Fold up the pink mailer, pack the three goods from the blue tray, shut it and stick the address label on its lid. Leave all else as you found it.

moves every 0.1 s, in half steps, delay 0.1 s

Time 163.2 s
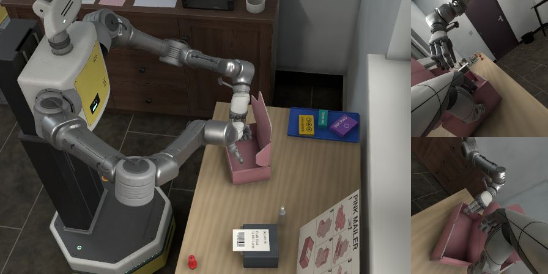C549 R511843526531595495516500599080t511503634i524599635m507599635r489599632e439765442 L508873574498596472513528595004t518453631i524427634m507438638r489453560e448846663

Lt503476488
Lt504476488
R498500500500500502500 Lt504476488m498526485
R498512490503500514500 Lt504476488
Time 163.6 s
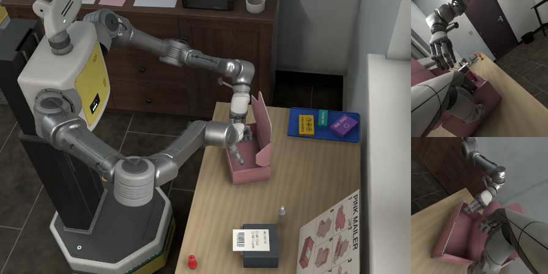C549 R511843526530595495516500599080t511503634i524599635m507599635r489599632e439765442 L508873574498596472513528595004t518453631i524427634m507438638r489453560e448846663

R496522480504500528500 Lt504476488
R493530477505500534500 Lt504476488
R491532477506500536500e518530515 Lt504476488
R490544482504500530500e518540515 Lt503476488
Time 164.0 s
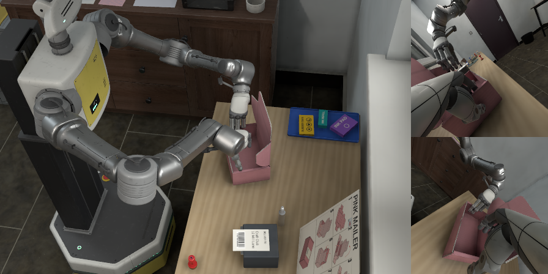C549 R509849522509600499516500599080t511503634i524599635m507599635r489599632e441768444 L508872574498596472513528595004t518453631i524427634m506438638r489453560e448846663

R490556490502500520500e513544513 Lt503476488
R489566494e510544508 Lt503477488
R491564496e506542507 Lt503476488
R482554500500504500500e500524500 Lt503477488
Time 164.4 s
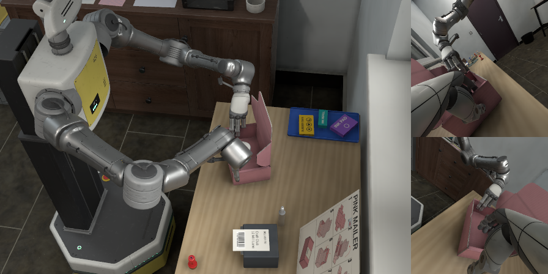C549 R507861520500600500516500599080t511503634i524599635m506599635r489599632e443776446 L508872574498596472513528595004t518453631i524427634m506438638r489453560e448846663

R472542502500508500500e495514495 Lt503477488
R464522502500514500500e489492486 Lt503476488
R458508503500516498500 Lt503477488
R454502506500520498500i501500500 Lt503476488
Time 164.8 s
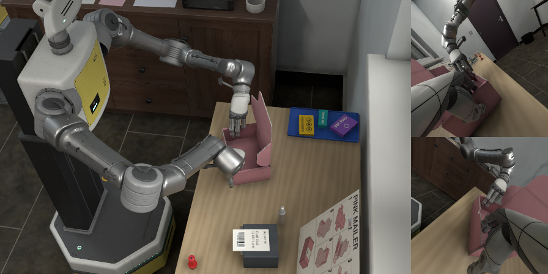C549 R502867520500600500523500597080t511503634i523600635m506599635r489599632e442776444 L508873574498596472513528595004t518453632i524427634m506438638r489453560e448846663

R455500508500520500500 Lt503476488
R455500510500520502500i502498500 Lt503476488
R457500511500518500500i502498500 Lt503475487
R462500512500516500500i503497501 Lt503475487
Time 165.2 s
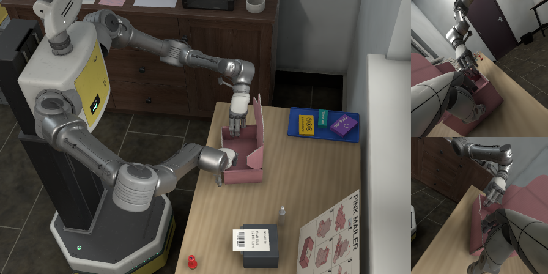C549 R493867522500600499539500592081t511503634i523601635m506599635r489599632e437772440 L508872574497596472514528595006t518455632i524427634m506438638r489453561e448846663

R466502512500516500500 Lt504474487
R470502513500514500500i503496501 Lt504474487
R474500512502512500500 Lt504474487
R491494506502508500500 Lt504474487
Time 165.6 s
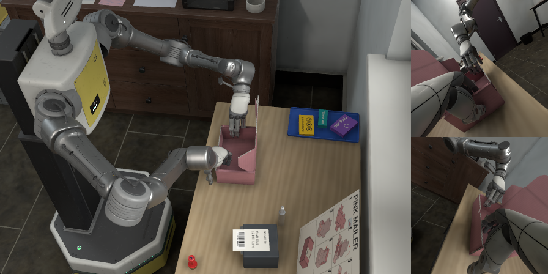C549 R487867524500600500549500587081t511503634i525600636m507599635r489599632e432781435 L508872574497596472514528595007t518455632i524427634m507437639r489453562e448846663

R510490498500502500500i502496500 Lt504473486
R514490497 Lt504473486
R508494498 Lt504474486
Lt504474486
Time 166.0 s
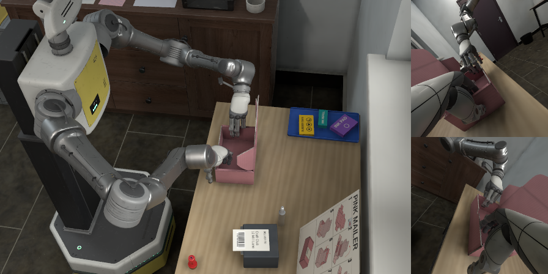C549 R489866524500600500550500587079t511503634i526597635m507599635r489599632e432780435 L508872574497596472514528595007t518455632i524427634m507437639r489453561e448846663

Ri499500500 Lt504474486
Ri499502500 Lt503478490m499522488
Ri499502500 L500506502t501492497m500509496r500500499
Ri499502500 L500502502t500501500m501500500r499500500
L500500502i500499500m501499500r499500500
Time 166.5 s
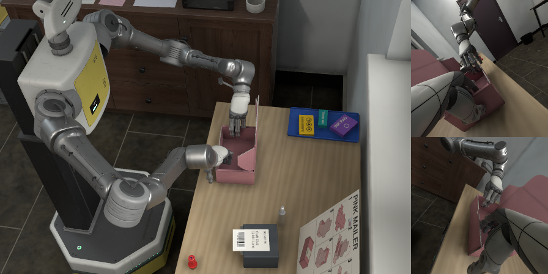C549 R489866524500600500550500587080t511503634i525598636m507599635r489599632e432779435 L508872574497596472514528595008t518456632i524427634m506436639r489453561e449846663

L498496502i500498500r501500500
L498494500t500501500m500500499r501500500
R498496500 L498490500t500502500i500497500m500498499
R498472500e505472503 L498480500t498509501i500493501m500494498r500501502
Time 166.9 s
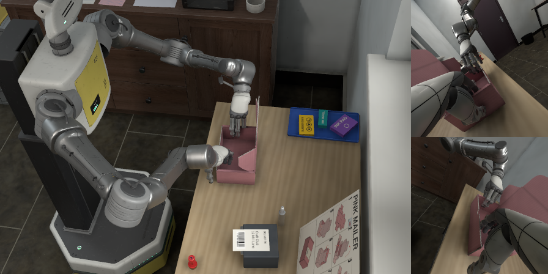C549 R489866524500600500550500587080t511503634i525599636m507599635r489599632e432779435 L509872574496596472512528595012t517458632i524425634m506434639r489453562e449846663

R500446500e503446503 L498470500t497516501i501488501m500489497r500502505
R502430500 L497454503t497517501i501486501m500486497r500501505
R500430498 L497442507t498512501i501489501r500501505
R490434482 L503436522504500499500i501495500r500502504
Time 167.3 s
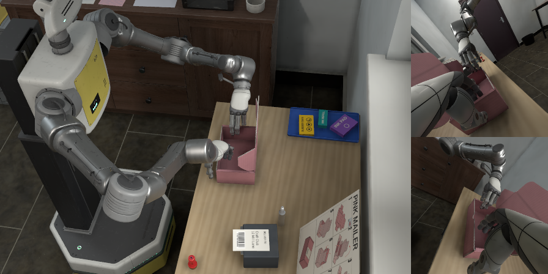C549 R489855524500600500550500587080t511503634i525599636m507599635r489599632e432768435 L508865574496596472512528595041t515474634i525412635m506422636r489454566e451842665

R475442460 L504440538510498500500t500503500m500499500r500502504
R462458441 L507456560516496499500i500502500
R452470429 L508470574520496498500t500501500i500502500
R448478423 L510480584522496499500i500503500
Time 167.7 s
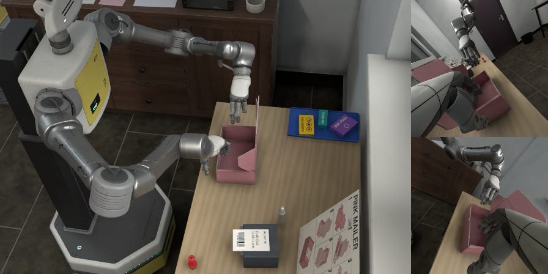C549 R486845517501600500550500587080t511503634i525599636m507599635r489599632e424760430 L510855582497598478511522597048t514478634i526409635m506419635r490456571e453837670

R448478421 L511484586522496499500i500503500
R448478421 L511486586522496499500i500503500
R451480425 L510486582522496497500i500503500
R466488450 L506488554516498499500i500503500
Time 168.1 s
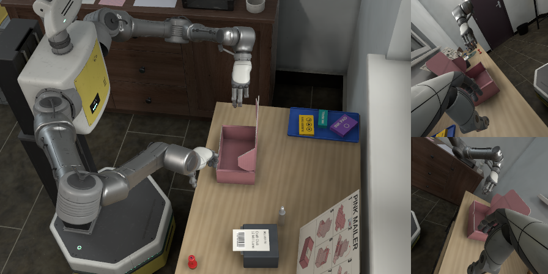C549 R475841500501600500550499587080t511503634i525599636m507599635r489599632e406753422 L512852600499600494508507599047t514479634i526413635m506419635r489456571e453828679

R486496481 L501494522i500503500
R498500498 Li500503500
hold
Li500503500
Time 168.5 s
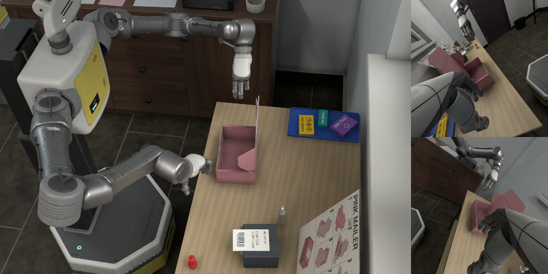C549 R471839494500600500550500587080t511503634i525599636m507599635r489599632e399751420 L513850607499600500507500600045t514479634i526416635m506419635r489456571e452825682

hold
R496498499 Li500502500
hold
hold
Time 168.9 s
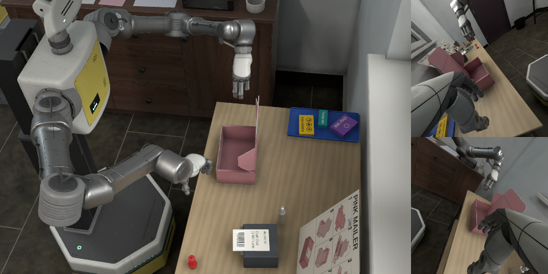C549 R471839494500600500550500587080t511503634i525599636m507599635r489599632e399751420 L513850607499600501507499600043t514479634i526419635m506419635r489456571e453825682

hold
L496498501 B502500500
B510500500
B521500501
L504502499 B533500501
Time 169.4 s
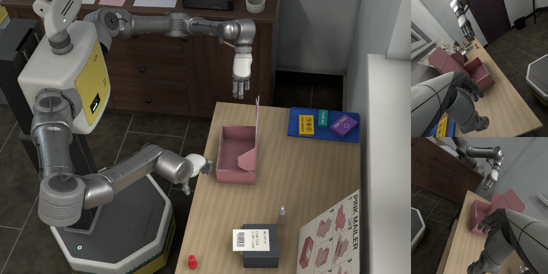C549 R473838494501600500550500587080t511503634i525599636m507599635r489599632e403751420 L514850607500600500507500600043t514479634i526420635m506419635r489456571e456825682

B542500501
B549500501
B551500502
B550500502
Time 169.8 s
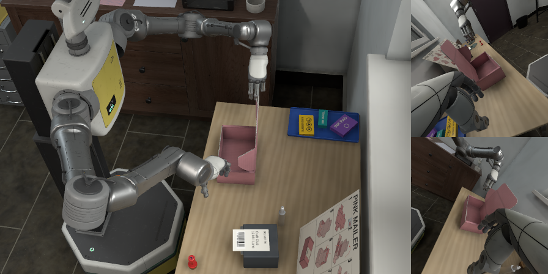C549 R492839490500600500549500587080t511503634i525599636m507599635r489599632e423751416 L533850604499600501507500600043t514479634i526420635m506419635r489456571e475825678

B547500501
B540501501
B530501501
B519500500
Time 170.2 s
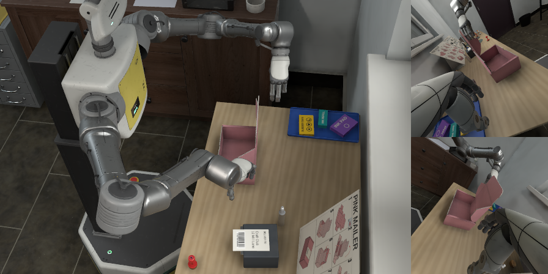C549 R508839487500600500549500587080t511503634i525599636m507599635r489599632e437751413 L549850601499600501507499600043t514479634i526420635m506419635r489456571e488825676

hold
hold
hold
hold
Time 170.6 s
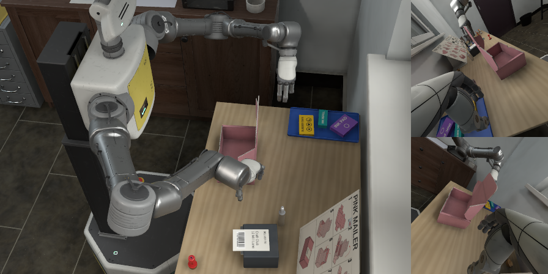C549 R512839487500600500549500587080t511503634i525599636m507599635r489599632e441751412 L553850601499600501507499600043t514479634i526420635m506419635r489456571e492825676

hold
hold
hold
hold
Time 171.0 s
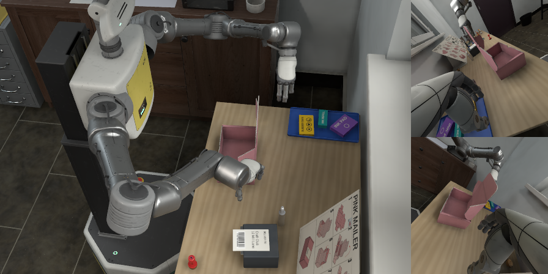C549 R513839487500600500549500587080t511503634i525599636m507599635r489599632e441751413 L554850601499600501507500600043t514479634i526420635m506419635r489456571e493825675

hold
hold
hold
Lt500502500i500497501
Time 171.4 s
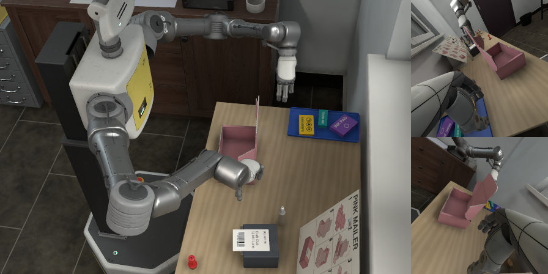C549 R513839487500600500549500587080t511503634i525599636m507599635r489599632e441751413 L554850601499600501507500600043t514479634i526420635m506419635r489456571e493825675

Lt498509501i500489502m501493501r500502509
Lt497520502i499481502m500482502r499498531
Lt496526499i499474499m500474500r497466555
Lt497522497i499482498m500477499r498436550
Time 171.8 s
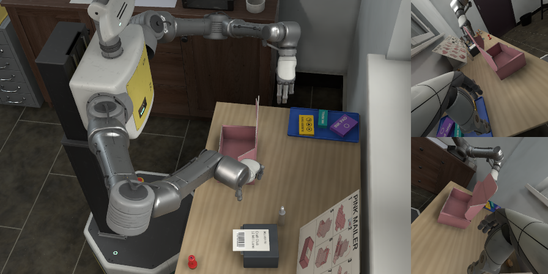C549 R513839487500600500549500587080t511503634i525599636m507599635r489599632e441751413 L554850601499600501507500600081t510498636i525399638m507402637r488453605e493825675

Li500488497m500485498r499441527
Lr502466504
Lr502484498
Lt500497501i500502501m500501500r501497499
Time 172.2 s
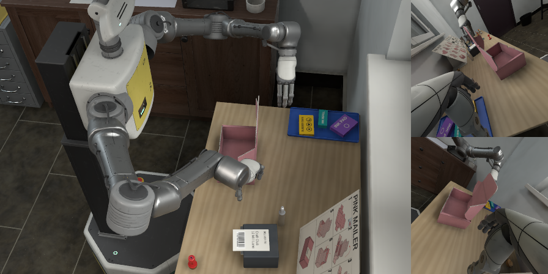C549 R513839487500600500549500587080t511503634i525599636m507599635r489599632e441751413 L554850601499600501507500600104t509510633i525387635m507388635r488392632e493825675

L524498489500488500500t501493501i500507501m500505500r500503499
L562498473500472500500t501491501i500510501m500508500r500509500
L588498461500464500500t502490500i500510500m500510500r500504500
L594498460500460498500t501497499i500503499m500505500r500505500
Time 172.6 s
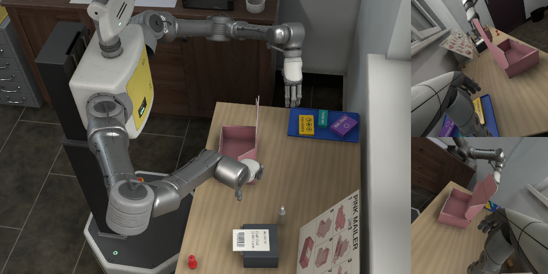C549 R513839487500600500549500587080t511503634i525599636m507599635r489599632e441751413 L564850596498600500491499600088t510501634i525398636m507396635r489397631e498824669

L593498458500460498500t501497499i500503499m500505500r500503500
L591498458499458496500t500495500i500502500
L592498460501458496500t500499500i500501500
L592498460501460496500
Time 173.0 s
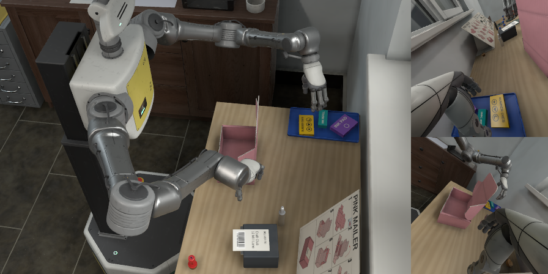C549 R513839487500600500549500587080t511503634i525599636m507599635r489599632e441751413 L584851588499600500463499593079t511496634i525401635m507400635r489400631e507823657

L594498460500460498500
L594502460499460496500
L584516464501462496500
L569538469501468496500
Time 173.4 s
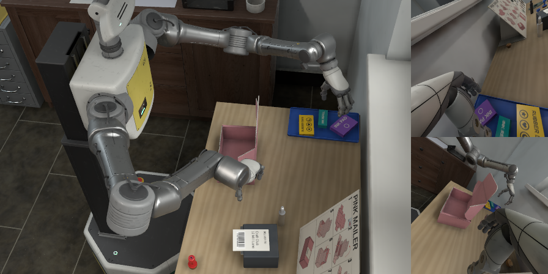C549 R513839487500600500549500587080t511503634i525599636m507599635r489599632e441751413 L601851580499600500441499581081t511498633i525400635m507400635r489400631e514821645

L543558481501480496500
L519572492
L502556500500496498500
L498528502
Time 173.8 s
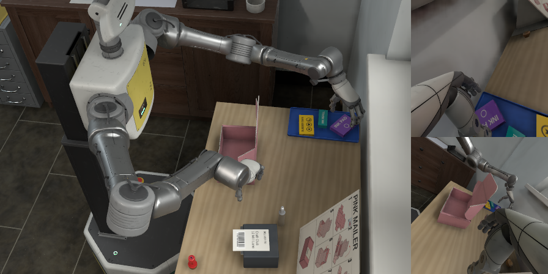C549 R513839486500600500549500587080t511503634i525599636m507599635r489599632e441751413 L609864577499600500432499573081t511498633i525400635m507400635r489400631e516822635

L498504502500500498500
hold
hold
L497514503
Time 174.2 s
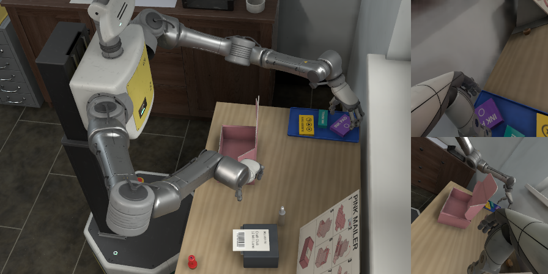C549 R513839487500600500549500587080t511503634i525599636m507599635r489599632e441751413 L609865577500600500432500573081t511498633i525400635m507400635r489400631e515824634

L497536503
L496546501
L498538500
L498532500
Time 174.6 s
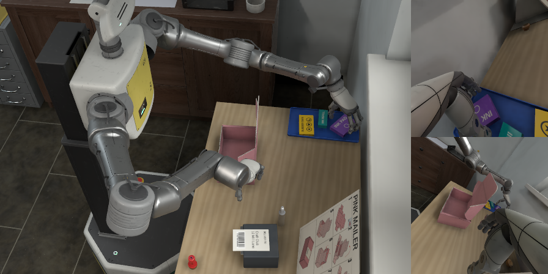C549 R513839487500600500549500587080t511503634i525599636m507599635r489599632e441751413 L609873577500600500432500573081t511498633i525400635m507400635r489400631e514826632

L498528502
L497520503
hold
L498500500
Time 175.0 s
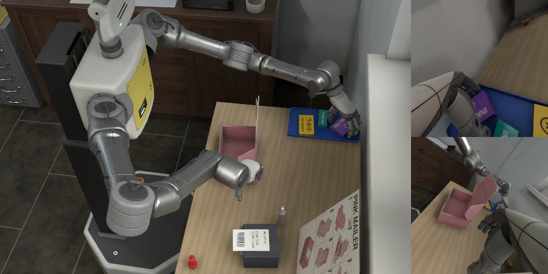C549 R513839487500600500549500587080t511503634i525599636m507599635r489599632e441751413 L609878577500600500432500573081t511498633i525400635m507400635r489400631e513828631

hold
Lt500497500i500502500m500501500
Lt501494500i500505500m500504500r500504500
Lt501493500i500506500m500505500r500505500
Lt501494500i500506500r500505500
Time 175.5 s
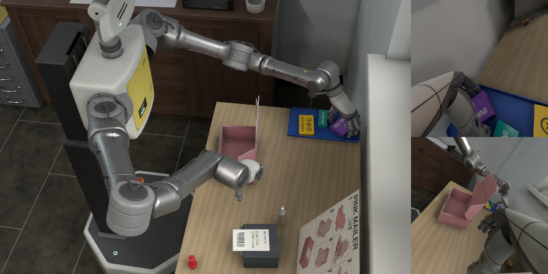C549 R513839487500600500549500587080t511503634i525599636m507599635r489599632e441751413 L609878577500600500432500573072t512493633i525405635m507403635r489403631e513828631

Lt501494500i500506500m500505500r500505500
Lt501495500i500506500m500505500r500505500
Lt501495500i500506500m500505500r500505500
Lt500500501i500501500m500505500r500505500
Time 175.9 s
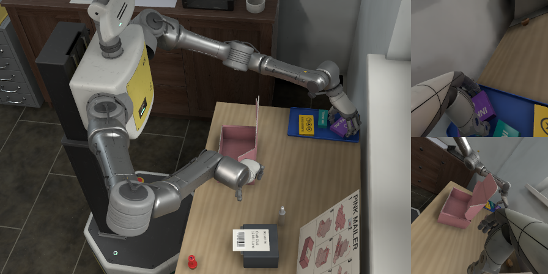C549 R513839487500600500549500587080t511503634i525599636m507599635r489599632e441751413 L609878577500600500432500573062t512488633i525410635m507409635r489409631e513828631

Lm500505500r500505500
Lm500505500r500499500
Lt500496500i500502500m500499500r500501500
Lt501489499i500505500m500499500
Lt501484499i499508500m500501500
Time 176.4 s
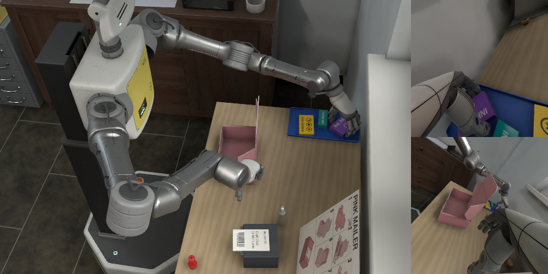C549 R513839487500600500549500587080t511503634i525599636m507599635r489599632e441751413 L609878577500600500432500573061t512488634i525411635m507410635r489411632e513828631

Lt501485499m500504500r500502500
Lt501485499i499509500m500506500
L498496500t501486498i500510499
L498494502t501486498r500503500
L498492502t500485498
Lt501485498i499508499m500504499
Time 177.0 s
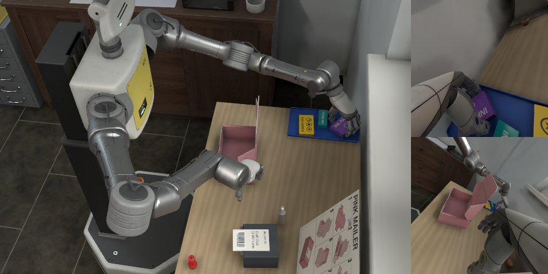C549 R513839487500600500549500587080t511503634i525599636m507599635r489599632e441751413 L609877577500600500432500573059t512487634i525412635m507412635r489412632e513827632

Lt501484498
Lt501484498
Lt501485499
Lt500485499
Lt500485499
L498498502t500485498
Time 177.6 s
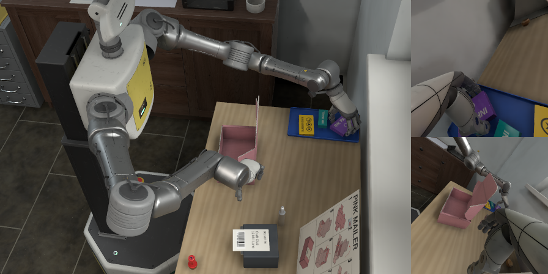C549 R513839487500600500549500587080t511503634i525599636m507599635r489599632e441751413 L609877577500600500432500573059t512487634i525412635m507412635r489412632e513827632

Lt500485498
Lt500485498
Lt500485499
Lt500485499
L496486501t500485499
L498452500t500485498
L498418502t500485498
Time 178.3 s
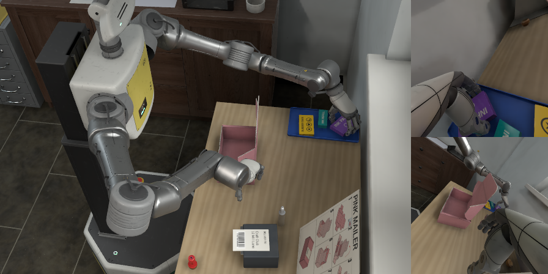C549 R513839487500600500549500587080t511503634i525599636m507599635r489599632e441751413 L609875577500600500432500573059t512487634i525412635m507412635r489412632e514826633

L497400503t500485498
L489402504t500485498
L469414517500504500500t500485499
L443434530500510502500t500485499
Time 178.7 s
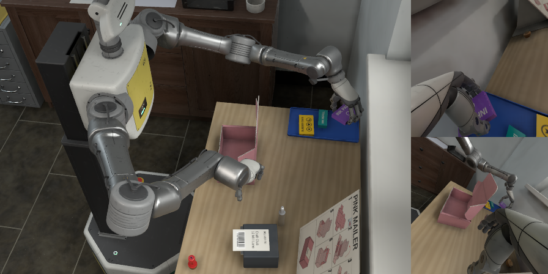C549 R513839487500600500549500587080t511503634i525599636m507599635r489599632e441751413 L608856577501600500432500573059t512487634i525412635m507412635r489412632e515822638

L420466546500514502500t500485499
L405488555498518500500t500485498
L399502556498518502500t500485498
L399504556500518502500t500485498
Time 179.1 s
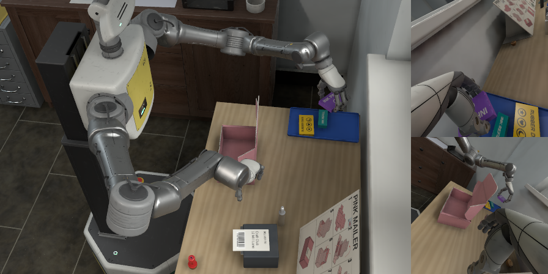C549 R513839487500600500549500587080t511503634i525599636m507599635r489599632e441751413 L591850587501600500440501580059t512487634i525412635m507412635r489412632e506826655

L399506554500518502500t500485498
L397506555501520504500t500485498
L399504554499520504500t500485499
L399504554498518502500t500485499i500508500
